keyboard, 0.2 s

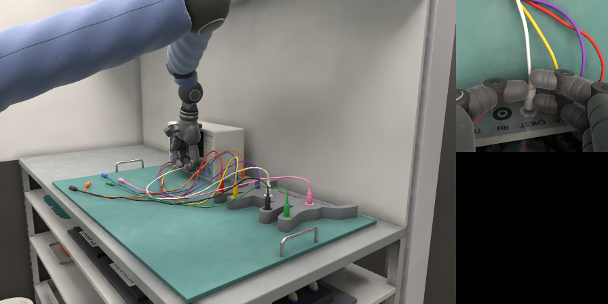R -145 295 1223, -11 97 22, -57 -24 79, 1, tips 0 -15 159, 15 6 161, -15 11 161. Base. Camera 1230, 0 19 98, 100 0 0

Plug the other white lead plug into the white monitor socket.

> d4 r1 w3 x1 thumb 0 3 -3 index 0 -3 -2 middle 0 -3 -2
